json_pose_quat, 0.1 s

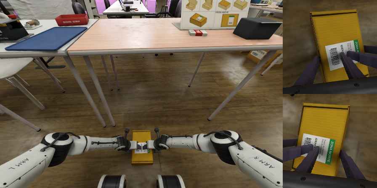R 395 -54 134, 15 31 -94, 7 -95 -30, 65. L 394 46 134, 17 -30 -94, -3 -95 30, 65. Base. Head 0 46. Camera 151 0 981, 69 0 -72, 0 -100 0
{"right": {"position": [0.395, -0.054, 0.134], "rotation": [0.157, -0.984, -0.023, -0.080], "gripper": 0.065}, "left": {"position": [0.394, 0.046, 0.134], "rotation": [0.152, 0.984, -0.003, 0.089], "gripper": 0.065}, "base": [0.000, 0.000, 0.000], "head": [0.000, 0.803]}

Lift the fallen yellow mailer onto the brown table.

{"right": {"position": [0.393, -0.034, 0.140], "rotation": [0.179, -0.980, -0.026, -0.082], "gripper": 0.062}, "left": {"position": [0.392, 0.026, 0.140], "rotation": [0.175, 0.980, -0.007, 0.090], "gripper": 0.062}, "head": [-0.001, 0.803]}
